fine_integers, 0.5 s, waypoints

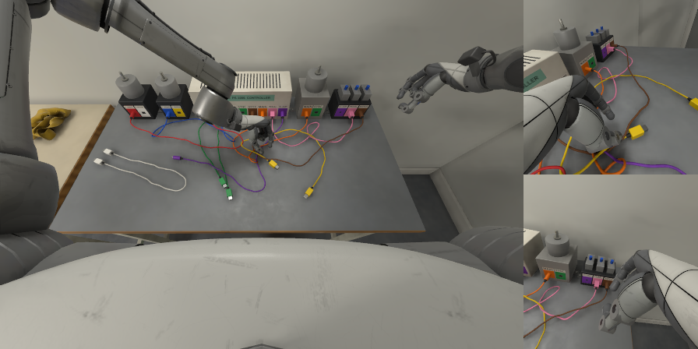R 530 -392 1048, 9 33 -94, 96 -26 0, 13, tips 16 30 122, 18 71 123, 7 47 80, -11 44 71. L 494 -16 887, -31 -29 -91, -69 72 0, 12, tips 15 -31 134, 17 -71 135, 7 -47 81, -11 -43 72. Base. Head 0 62. Camera 119 -2 1390, 47 0 -88, 0 -100 0
53018,-39241,104796,-23072,-17595,-4118,1300,1634,3015,12201,1770,7143,12341,699,4728,7974,-1079,4356,7120,49423,-1561,88708,10144,-25316,2265,1202,1527,-3065,13430,1652,-7063,13530,668,-4712,8059,-1073,-4348,7176,0,0,0,-11,10810

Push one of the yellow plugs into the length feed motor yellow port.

53025,-39257,104777,-23070,-17593,-4123,1270,1596,3036,12198,1707,7140,12338,696,4740,7995,-1077,4362,7057,44710,-5931,84917,11010,-25004,2376,1224,1482,-3050,13431,1624,-7100,13533,660,-4706,8063,-1072,-4347,7210,-6,0,2,-17,10806
